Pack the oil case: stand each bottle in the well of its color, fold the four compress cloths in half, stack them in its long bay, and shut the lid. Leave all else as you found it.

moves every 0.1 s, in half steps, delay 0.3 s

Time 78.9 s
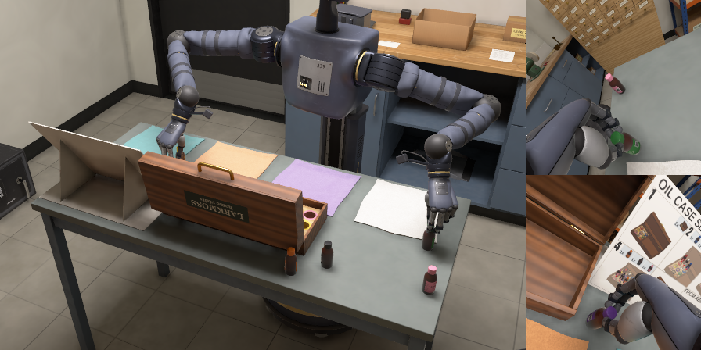C534 R424751644500600500443500418012t515532624i524560626m506559625r490541557l479540552e421685742 L615750556500600500500500600012t515468624i524441626m506441625r490459558l478459552e670703641

L500442500t503483495i498511496m500507497r499498499e499498490
L496434502t503482495i497512496m499508497e499492484
L482428505500504500500t503482494i497511496e498486474
L463432511500508500500e496482466
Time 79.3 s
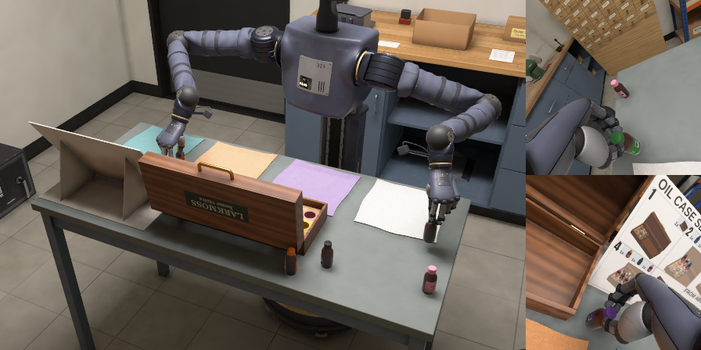C534 R424751644500600500443500418012t515532624i524560626m506559625r490543556l478541551e421684742 L615741556500600500500500600012t515468624i524441626m506441625r490458556l478459551e670702640

L439454518500512500500e493478455
L420478522500516500500e490474449
L412492526502518500500e488468445
L410496526502518500500e488458441
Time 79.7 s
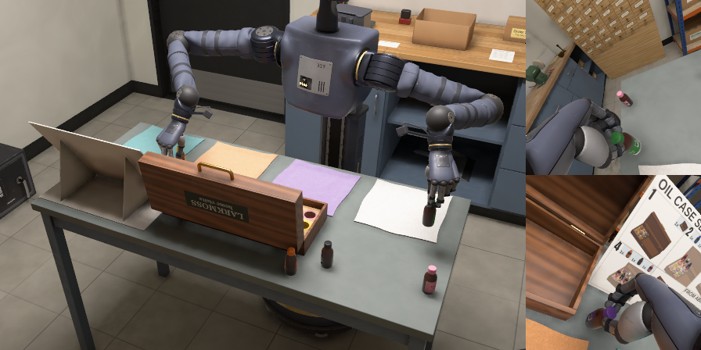C534 R424751644500600500443500418012t515532624i524560626m506559625r490543556l478541551e421685742 L611727558500600500503500600012t515468624i524441626m506442625r490457556l478458551e670700635

L410498526500518500500e482456437
L410498526500518500500
Rt500517495l500501500 L410498526500518500500
L410500528500518502500
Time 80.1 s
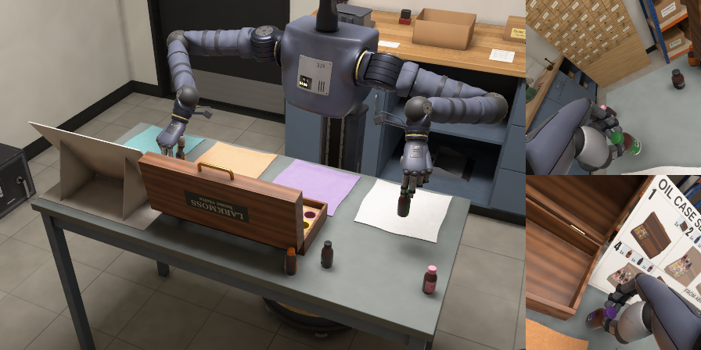C534 R424751644500600500443500418012t515532624i524560626m506559625r490543556l478541551e421684742 L593724563500600500515500599012t515468624i524441626m506442625r490457556l478458551e667693624

L412498526500518502500
L410500524502518500500
L408502524502516500500
L408502524500516502500
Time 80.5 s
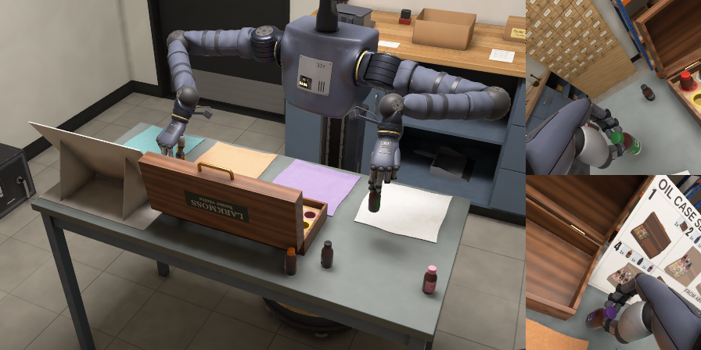C534 R424751644500600500443500418012t515532624i524560626m506559625r490543556l478542551e421684742 L573724568500600500528500596012t515468624i524441626m506442625r490457556l478458551e660680608

L410504524500514502500
L410506522500514500500
L410508520500514500500
L410508520500512502500t502482495i498512496m500506497
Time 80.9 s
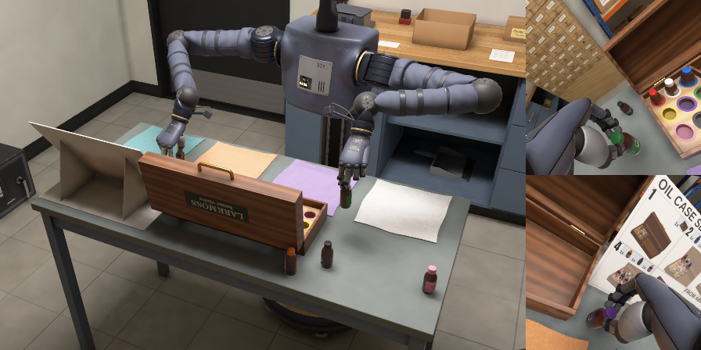C534 R424751644500600500443500418012t515532624i524560626m506560625r490543556l478542551e421684742 L554724574500600500540500592012t515468624i524441626m506442625r490457556l478458551e645667592

L415510518500512502500e408480467
L417510518500512502500e408482475
L423510517500510500500e415490480
L429508515500508500500e421494486
